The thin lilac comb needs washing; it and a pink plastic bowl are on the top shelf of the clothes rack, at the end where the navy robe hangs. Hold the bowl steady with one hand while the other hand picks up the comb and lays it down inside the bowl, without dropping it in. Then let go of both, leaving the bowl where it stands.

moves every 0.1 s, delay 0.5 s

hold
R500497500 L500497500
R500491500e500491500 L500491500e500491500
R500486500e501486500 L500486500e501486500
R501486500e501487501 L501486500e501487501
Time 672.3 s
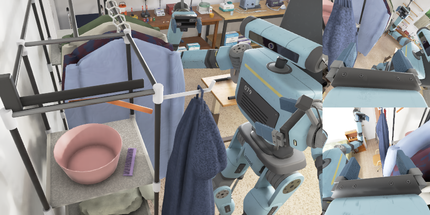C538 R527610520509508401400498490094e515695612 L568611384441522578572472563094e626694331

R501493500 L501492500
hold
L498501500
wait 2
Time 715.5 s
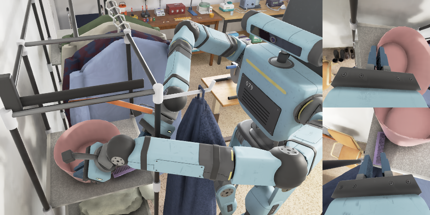C538 R485657395449575458437500577024e525612513 L442659373429569514493473596006e574631358

L500501500
hold
hold
hold
hold
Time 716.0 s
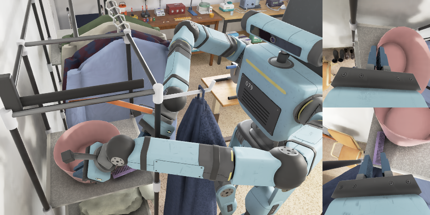C538 R485657395449575458437500577024e525612513 L442659373428568514493473596006e574631358

R496505497501504499511
R492510495501507499524
R491512493501508499500
R490512494501509498518
R489512495501509498500
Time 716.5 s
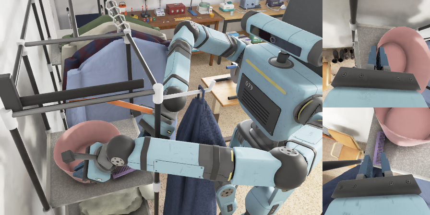C538 R485657395449575458437500577024e525612513 L442659373428568514493473596006e574631357

R489512495501509498500
R491514495501507499500
R492515496501505499500
R494513497
R497510498
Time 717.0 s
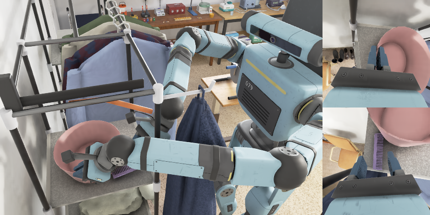C538 R481662393446577466447500585054e527616506 L442659373428568514493473596006e574631357

hold
R500501500
hold
hold
hold
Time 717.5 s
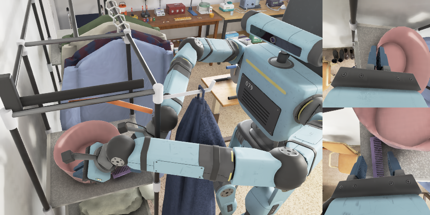C538 R476669391445579474457500590054e529624499 L442659373428568514493473596006e574631357

R499503500500500500490
R499506500
hold
R500502500
R500501500500500500478
hold
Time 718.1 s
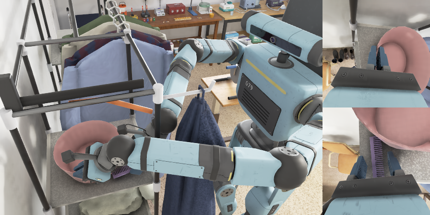C538 R476671391445579473456500590054e529625499 L442659373428568514493473596006e574631357

hold
hold
hold
R500500499500500500490
hold
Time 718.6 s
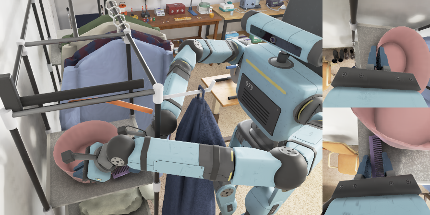C538 R476672391445579474457500590030e529625499 L442659373428568514493473596006e574631357

hold
R500502500500499501500
R500503499499498502500
R501504499499498502500
R501505499500498502500
R501506499500498502500
R501506499499498501500
R502507498499498501500
R502506498500498501500
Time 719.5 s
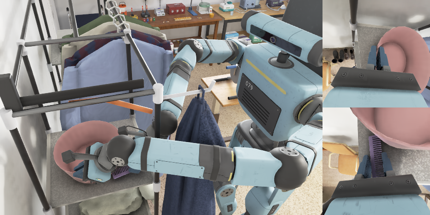C538 R476673391444578473457500590030e528625499 L442659373428568514493473596006e575631357

R502505498
hold
hold
hold
hold
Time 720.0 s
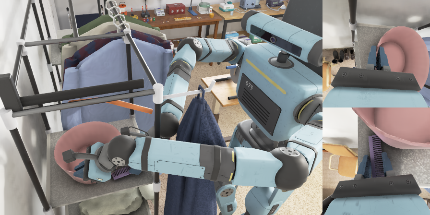C538 R476674391441575470456501590030e528624500 L442659374428568514494473596006e575631357

hold
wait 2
R504504499
R505503499501498499500
R506503499
R507503499501498498500
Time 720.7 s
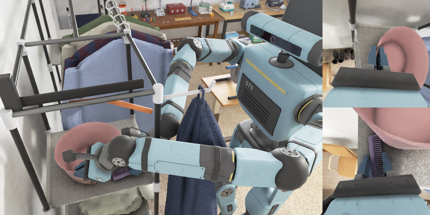C538 R476675391440574470455500589029e528624500 L442659374428568515495473596006e575632357

R508503499501497498500
R509504500
R509504500501497498500
R510504499
R511504498501497497500
R511504498
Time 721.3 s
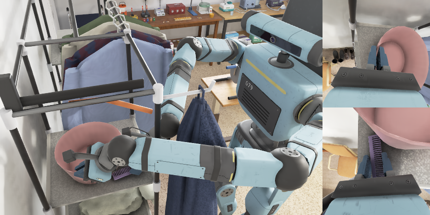C538 R477675391440574470455500589029e528624501 L442659374428568515494473596006e575631357

R510504498
R510504498501497497500
hold
hold
R509505498
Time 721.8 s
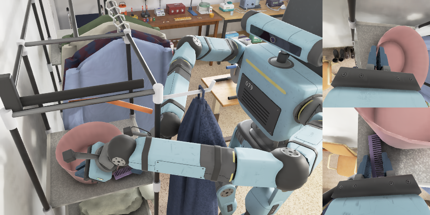C538 R478674392441574469454499589030e527623502 L443659374430569516495473596006e575631357

hold
hold
L493501500500500501500
L491501503500503501500
L490502505500505501500
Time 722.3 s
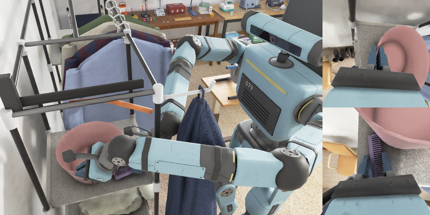C538 R478674392441574469453500588029e527622502 L443659374430569516495473596006e575631357

L489502507500507502500
L489502508500509501500
L490502510500510501500
R499501499500500500500 L499502499500500500500
R499501498 L500502496
hold
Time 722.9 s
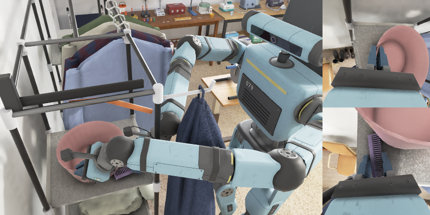C538 R478675392441575469454500589029e527623502 L442659375431569520501473596005e574633358

R500500499 L500501499
hold
hold
hold
hold
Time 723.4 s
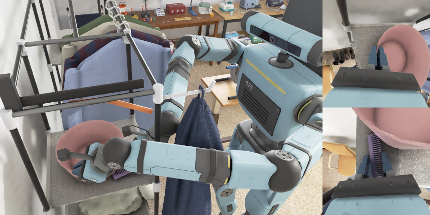C538 R477675392441575469454501589029e527623503 L441659375431569524505473596004e572635358

hold
hold
hold
hold
hold
hold
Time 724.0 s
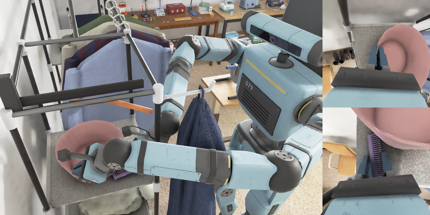C538 R477675392442575469454501589029e527623502 L441659375431569523505473596004e572635358

R500500500
hold
hold
L499500500500500499511
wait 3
L501501500500499500500
L503503501500495500500
L505506502500493499500
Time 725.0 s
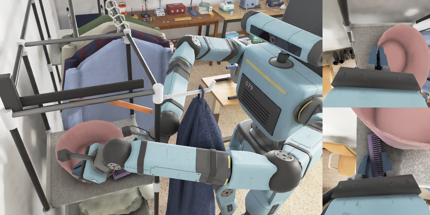C538 R477675392442575469454501589029e527623503 L441659375431569523505473596004e572635358

L506508503499492499500
L506508503499492500500
hold
L501502502
hold
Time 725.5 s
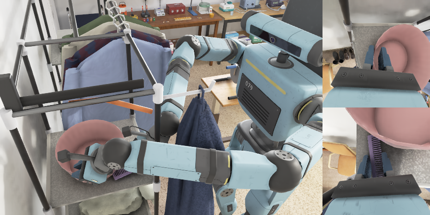C538 R477675392442575469454501589029e527623503 L441660374431569522503472596015e573634358

L500501501500500500484
hold
hold
hold
hold
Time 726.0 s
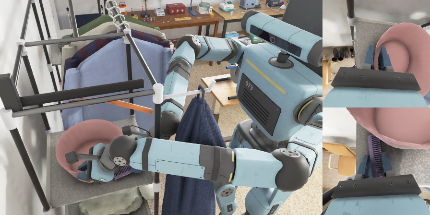C538 R477675393441575470455501589029e527622503 L443662375429570514492473596016e575631357

L500500501500500500500
hold
hold
L502499500503500504500
L504498498506500507500
L505498496507500509500
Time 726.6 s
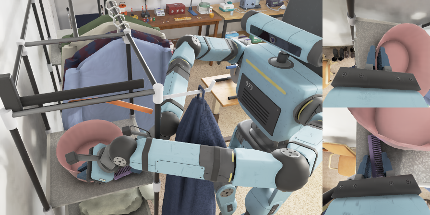C538 R477675392441575469455501589029e527622503 L443663375430570513492473596010e575631356

L505498496507501509500
L505498497507501510500
L505498497506501510500
L504500498503501506500
L502500499501501503500
L501500501
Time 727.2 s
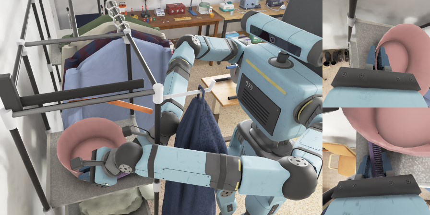C538 R477675392441575469454500589029e526622503 L445662374423561519494464593010e579634352

hold
hold
hold
hold
hold
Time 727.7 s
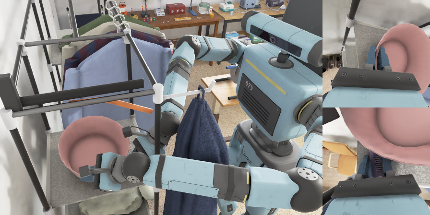C538 R478675392442575469453500588029e526623503 L446661373417551523499456590010e583638347

hold
hold
hold
hold
hold
hold
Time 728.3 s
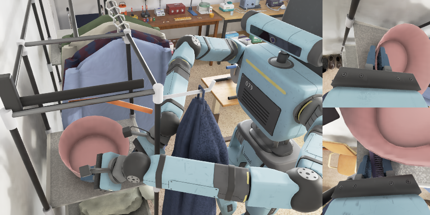C538 R478675392442575469453500588029e527623503 L446661373417551523499456590010e584638347

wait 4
L499500500
L496500501
L495500502
L495499502
hold
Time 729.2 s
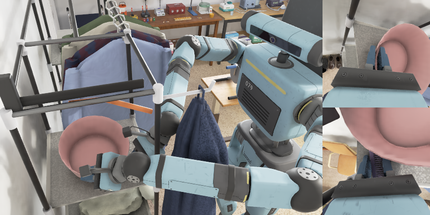C538 R478675392442575469453500588029e527623503 L446661373417551523499456590010e584638347

hold
hold
hold
hold
R503500500500499500500
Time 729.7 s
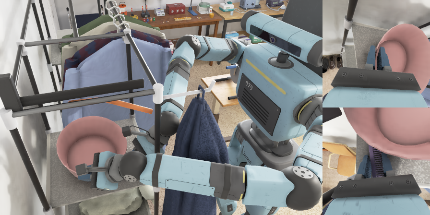C538 R477675392441575469454500589029e527622503 L444661374417551524499457590009e582639349

R506499501
R508499501500499500500
R508499501500498500500
hold
hold
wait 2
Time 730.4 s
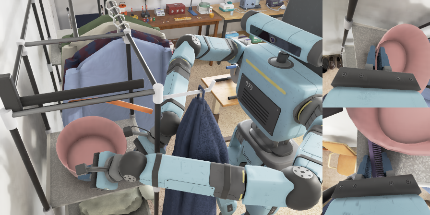C538 R478675392441575469453500588029e527622503 L444661374417551524499457590009e582639349

hold
R501500500
R501500500
hold
hold
R501499500500497500500 L499499502497501498500
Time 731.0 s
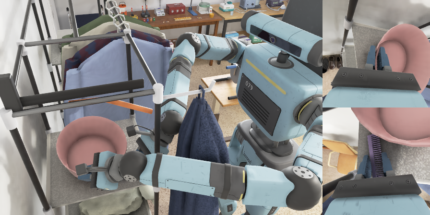C538 R480674393442575468451500587029e526621504 L444661374417551524499457590009e582639349

R503498499501494500500 L497498504494502495500
R504497500501493499500 L496497506492503493500
R504497500500493499500 L497498506492504493500
R503498500500494500500 L497499505493503494500
R502498499500495500500 L497501504494503494500
L497502503494503494500
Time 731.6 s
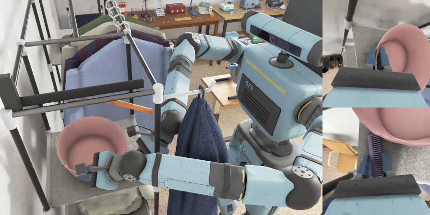C538 R481674392442575467450500586029e526620504 L444661374418553523499459591009e581638349

L498503504496503495500
L499503504498502498500
L499503503
R502501499
R502501499
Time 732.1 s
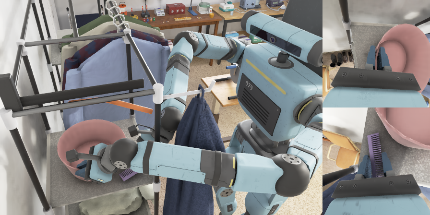C538 R483673392447575461441499580029e524620507 L442661376426564519501472596009e575634356

hold
hold
hold
hold
hold
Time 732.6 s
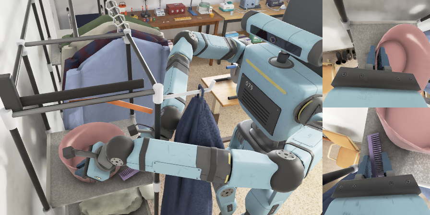C538 R482673392447575460440500580029e524620507 L442662377430569518503478597009e573634358

R504487499501496500500
R508473499501493500500
R508466503500494500500 L500502500500500499500
R506464508499497501500
R501462513498501502500
R496464515497504502500
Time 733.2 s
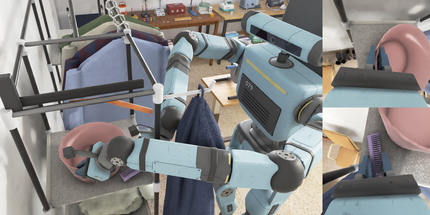C538 R483673392448575460439500580029e524620507 L442662377430569518503477597009e573634357

R487468517498505501500
R477475517501506499500
R468486515503506497500 L499502500
R463496511504506495500
R461504506504506495500
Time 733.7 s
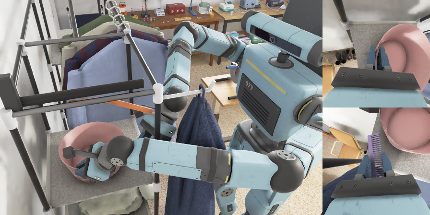C538 R486655395449574456434499575029e524611514 L442662377430569518503477597009e573634357

R462508501503506495500
R469511497502507497500
R477514493501506499500
R483513492500504501500
R487511494500503501500
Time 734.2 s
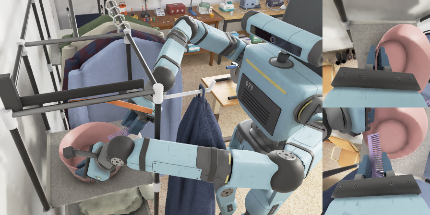C538 R473643403447577463442500582029e523610517 L442662377430569518503477597009e573634357

R492506497500502500500
R497503499
hold
hold
hold
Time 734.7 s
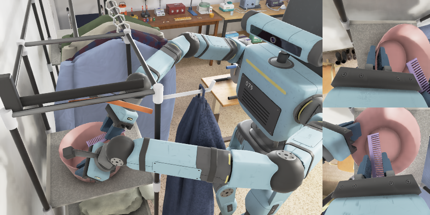C538 R458649402448581471451500587029e525622504 L442662377430569518503477597009e573634358

hold
hold
hold
R498501501500499501500 L500501503500502499500
R496501503500498501500 L501500505500503499500
R495501505499497501500 L502500508500505499500
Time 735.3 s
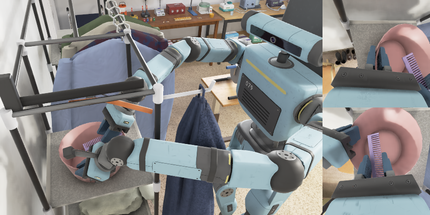C538 R456651401448581472453500588029e526624502 L442662377430569518503477597009e573634357

R495501505499496501500 L502500510500507500500
R496500504 L502501510501506500500
R497501502499498500500 L502501507501505499500
R498501501 L501501503
hold
hold
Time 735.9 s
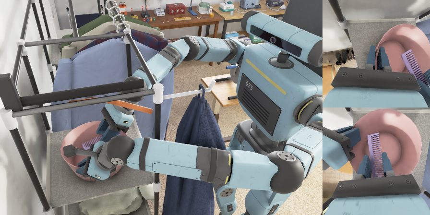C538 R455651402447580471450499587029e525624504 L443662379431569521507477597009e573635357

L499501500500500500500
hold
hold
hold
hold
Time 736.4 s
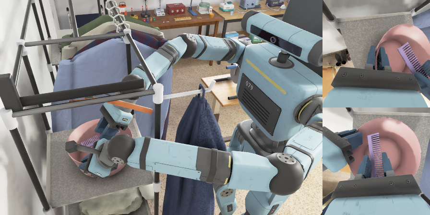C538 R454651403448579468447500585029e523623507 L444662382433570527514477596009e573636357

hold
hold
hold
R499502499501499500500
R500508497501497500500e503498498
R501518495500495500500e502496498
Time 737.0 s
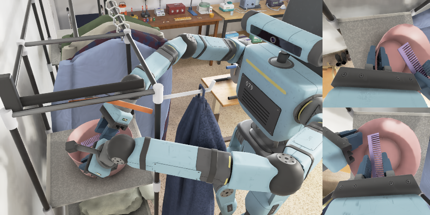C538 R454651403448579468447500585029e523623507 L444662382433569527515477596009e573636357

R500523495500493500500e502497499
R499528496500492499500e502498498
R496531498500492499500e503498497
R492529502499493500500e503497498
R490525505499495501500e502498499
R490518506499497501500e502498499
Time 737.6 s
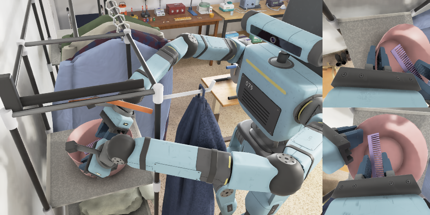C538 R454656402449579466443499582029e524622506 L444662382433569527515477596009e573636357

R492511505e503498499
R495505503499500501500e501498500
Re500499501
R499501501500500500500
hold
